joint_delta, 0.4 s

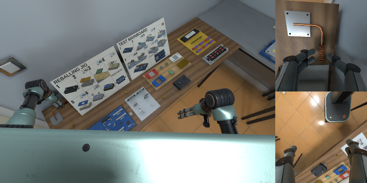R joints -20 20 127 19 -104 -78, 302 -291 203, 0 0 -100, 0 100 0, 126, tips 0 -75 146, 12 74 147, -12 74 147. L joints 9 33 55 33 -67 -160, 414 542 55, 2 5 -100, 78 62 5, 30, tips 0 24 145, 12 -23 147, -12 -23 146. Torso joints 932. Base. Camera 114 2 872, 43 1 -90, 3 -100 0

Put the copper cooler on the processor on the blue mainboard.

R501500499500500500500i500500500m500500500 L510483436498581475501t500500500i500500501m500500500 B500500500
